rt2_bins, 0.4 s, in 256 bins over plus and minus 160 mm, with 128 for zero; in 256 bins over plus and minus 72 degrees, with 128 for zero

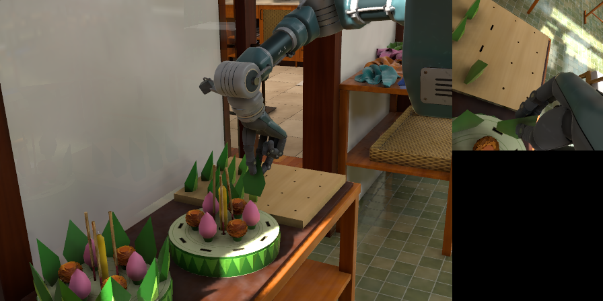R 444 -65 156, 5 17 -98, -23 -96 -18, 4, tips 15 36 125, 24 53 126, 6 56 125, -10 41 61, -22 41 55. Base. Camera -67 937 601, 47 -81 -34, -87 -49 -4

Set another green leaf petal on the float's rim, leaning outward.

0 129 128 108 127 127 123 255 128 128 128 128 128 128 128 128 128 128 128 128 128 128 128 128 128 128
